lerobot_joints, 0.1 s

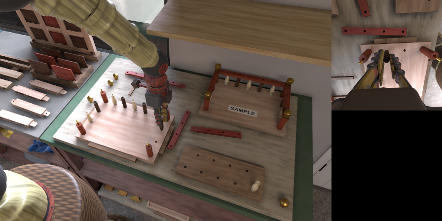R joints 39 13 36 97 0 33 66, 431 -328 914, 0 0 -100, -97 26 0, 14. Torso joints 252. Camera -94 -439 1623, 62 11 -77, 11 -99 -5
{"j1.pos": 39.3, "j2.pos": 13.5, "j3.pos": 36.0, "j4.pos": 96.9, "j5.pos": 0.0, "j6.pos": 33.3, "j7.pos": 65.7, "grip.pos": 11, "t1.pos": 251.8}

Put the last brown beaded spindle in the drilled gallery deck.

{"j1.pos": 39.4, "j2.pos": 14.6, "j3.pos": 36.7, "j4.pos": 96.5, "j5.pos": 0.0, "j6.pos": 31.8, "j7.pos": 65.6, "grip.pos": 5, "t1.pos": 251.7}
